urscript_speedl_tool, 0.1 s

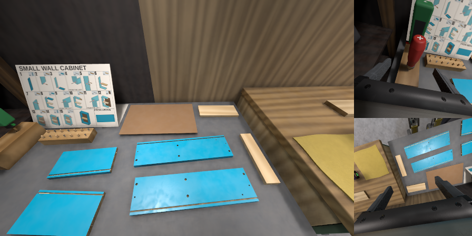R 206 -26 225, 0 100 0, -100 0 0, 110. L -682 335 214, 2 54 84, 100 0 -2, 110. Base. Head 0 44. Camera 462, 0 70 72, 100 0 0

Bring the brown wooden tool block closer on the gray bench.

speedl(in_tool([0.000, 0.000, 0.000, 0.00, 0.00, 0.00]), a=5) # right
rq_move(0) # right
speedl(in_tool([-0.050, 0.001, 0.032, 0.00, 0.00, 0.00]), a=5) # left
rq_move(0) # left
set_base([0.000, 0.000, 0.00])
set_head([0.00, 0.00])
